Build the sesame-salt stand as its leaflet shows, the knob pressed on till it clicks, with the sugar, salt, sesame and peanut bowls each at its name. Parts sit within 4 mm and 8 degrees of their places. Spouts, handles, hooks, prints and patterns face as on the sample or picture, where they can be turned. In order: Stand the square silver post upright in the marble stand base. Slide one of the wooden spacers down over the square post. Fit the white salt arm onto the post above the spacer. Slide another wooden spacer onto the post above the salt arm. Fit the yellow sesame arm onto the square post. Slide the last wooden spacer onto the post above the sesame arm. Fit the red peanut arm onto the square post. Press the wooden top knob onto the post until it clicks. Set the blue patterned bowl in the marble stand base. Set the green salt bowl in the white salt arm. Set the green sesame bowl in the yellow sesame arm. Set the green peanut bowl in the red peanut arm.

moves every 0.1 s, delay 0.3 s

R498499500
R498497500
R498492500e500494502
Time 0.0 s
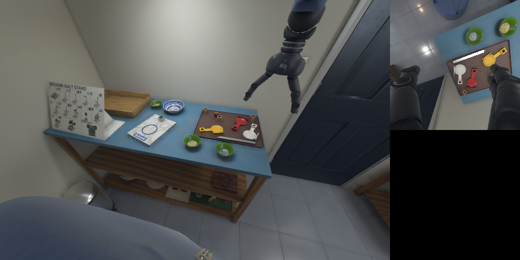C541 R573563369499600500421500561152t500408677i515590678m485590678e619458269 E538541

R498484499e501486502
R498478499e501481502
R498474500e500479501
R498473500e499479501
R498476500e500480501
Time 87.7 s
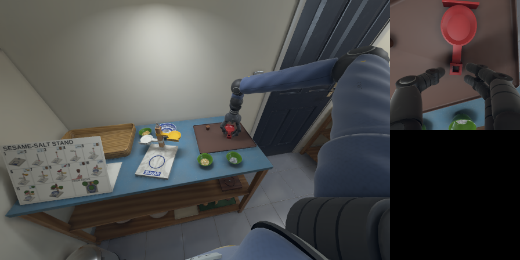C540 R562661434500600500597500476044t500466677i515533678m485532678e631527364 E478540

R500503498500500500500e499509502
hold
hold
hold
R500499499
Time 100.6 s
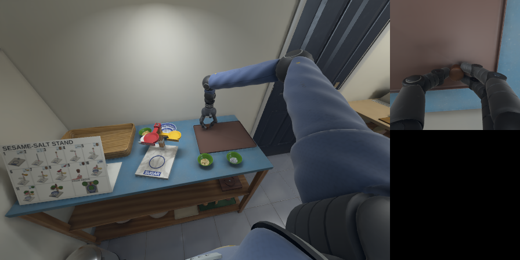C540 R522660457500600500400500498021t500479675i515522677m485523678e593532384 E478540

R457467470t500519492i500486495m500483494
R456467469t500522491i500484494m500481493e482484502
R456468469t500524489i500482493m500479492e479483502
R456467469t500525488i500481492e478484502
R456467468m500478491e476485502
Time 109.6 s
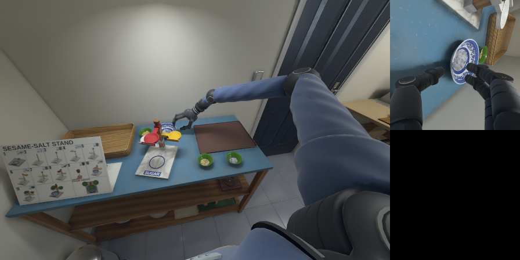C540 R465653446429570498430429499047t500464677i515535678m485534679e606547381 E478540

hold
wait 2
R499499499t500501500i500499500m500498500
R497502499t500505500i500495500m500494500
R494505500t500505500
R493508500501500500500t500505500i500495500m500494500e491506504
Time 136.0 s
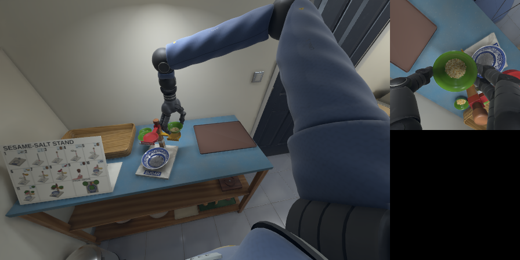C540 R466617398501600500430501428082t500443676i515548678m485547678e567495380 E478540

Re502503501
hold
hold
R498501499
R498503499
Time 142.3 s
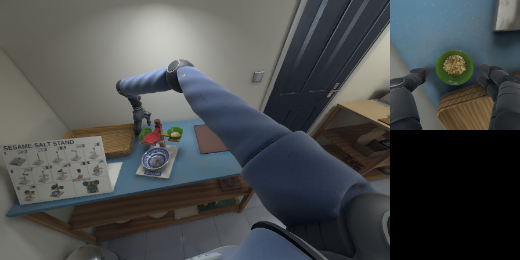C540 R400659442500600500475500403111t500433676i515566678m485566678e485538377 E478540

hold
hold
hold
hold
Rt500504500i500496500m500496500
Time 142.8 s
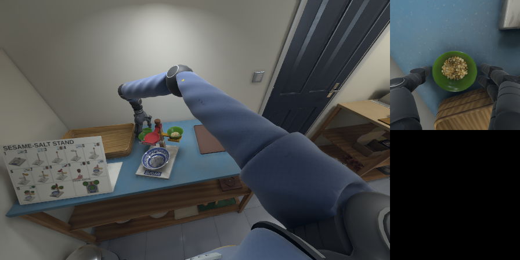C540 R400664442500600500475500403111t500433676i515566678m485566678e485543376 E478540

R500499499500499500500t500512500i500488500m500488500
Ri500488500m500488500
R500499498500501500500t500508500i500488500m500488500
R500499498500501500500t500504500i500488500m500488500
Rt500504500i500489500m500489500
Rt500497500i500500499m500499500
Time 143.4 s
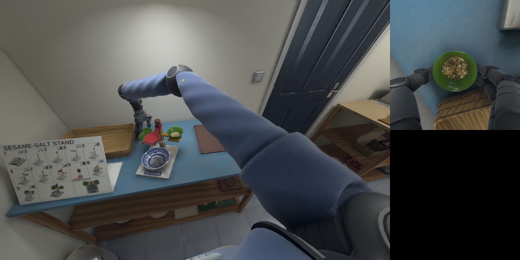C540 R400664442500600500476500403089t500443676i515555678m485555678e484543376 E478540

R500498498t500502501i500499500m500499500
R500494498t500508501i500497500m500498500
R501489498t500508500
R501479498500501500500t500511499i500492499m500492499
R501470496500502500500i500491499m500491499
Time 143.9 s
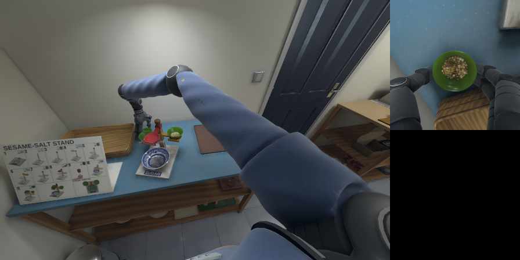C540 R400664442500600500476500403086t500442677i515550678m485550678e484543377 E478540

R503461491500504499500i500490499m500490499
R506455485500508499500
R509453479501512499500e517470503
R513453474501516498500e520468502
R514455469501518498500e519466500
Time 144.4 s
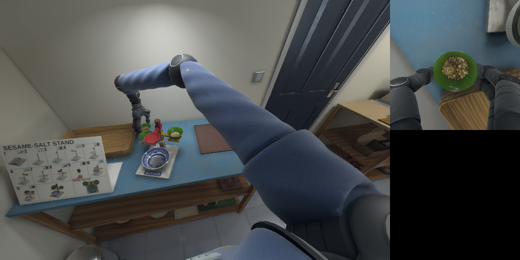C540 R401649440500600500471500404083t500444677i515549678m485549678e488534377 E478540

R514457467501519498500e518461496
R515459466500518499500e516458493
R516460464500516499500e519464494
R517461464500512499500e520465493
R518463463499509499500e519463490
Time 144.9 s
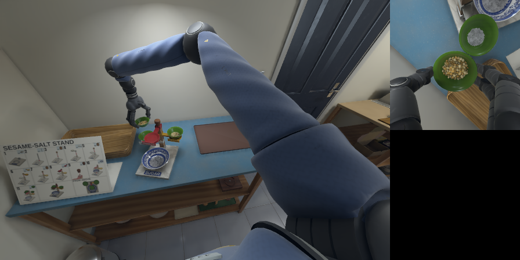C540 R408625425503600503443504418083t500444677i515549678m485549678e502513379 E478540

R519464462499506500500e523468492
R520466460499504500500e527474494
R522470459498505501500e527469490
R524475458498509501500e529473491
R527485458499515501500e533489500
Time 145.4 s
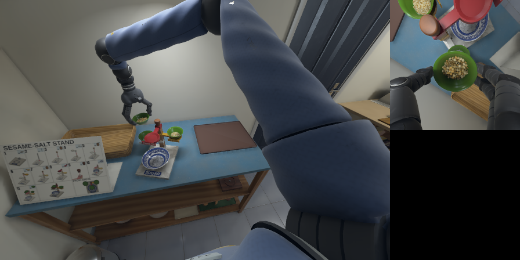C540 R419605406503600504429505430083t500444677i515549678m485549678e517491375 E478540

R528495460498520501500e534503507
R526504467498523501500e530509509
R522510473498522501500e523512509
R515514479499517500500
R510515484499512500500
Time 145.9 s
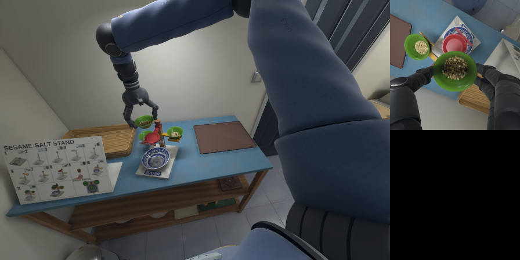C540 R433597385501600503413502451083t500444677i515549678m485549678e535480373 E478540

R505513491499506500500
R502509496
R500505498
R499502498
hold
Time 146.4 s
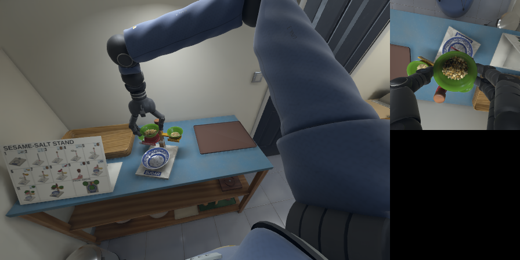C540 R439604377501600501404501472083t500444677i515549678m485549678e543486376 E478540

R499499499
R499499499
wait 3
R499501498501500500500
R499504499502500501500
R499507499503500501500
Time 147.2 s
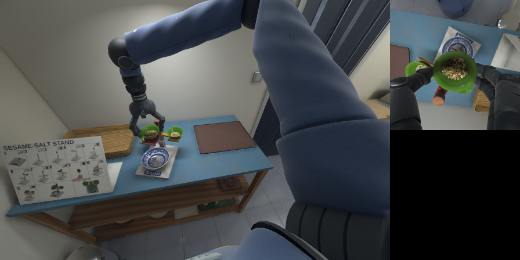C540 R439606377501600501404501472083t500444677i515549678m485549678e543487377 E478540

R500508499503500501500
R499507498
R499505498
R499503498501500500500
R500501497502500500500
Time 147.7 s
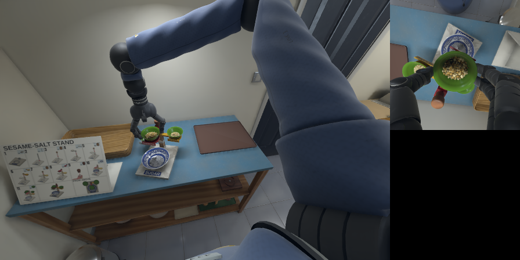C540 R439610377499600505404501472083t500444677i515549678m485549678e543489378 E478540

hold
R499499497
R499499498
hold
Rt500507500i500494500m500494500
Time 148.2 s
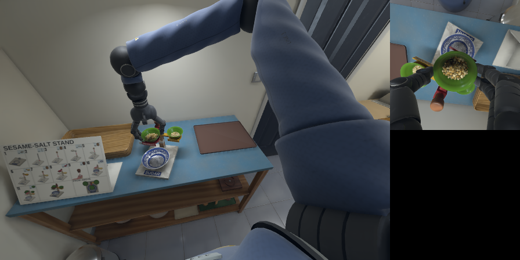C540 R439611377499600506404501472083t500444677i515549678m485549678e542490378 E478540

Rt500502500i500498500m500498500
Rt500499500i500501500m500501500
Rt500498500i500502500m500502500
Rt500497500i500503500m500503500
Rt500496500i500504500m500504500
Rt500489500i500514500m500514500
Rt500486500i500518500m500518500
R499498498t500491500
R500493498
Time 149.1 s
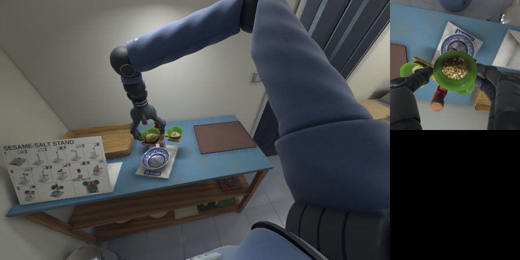C540 R439611377499600506404501472092t500439677i515554678m485554678e542490378 E478540

R501487497e503492496
R506479491
R513473482
R524477471
R533485463e530491494
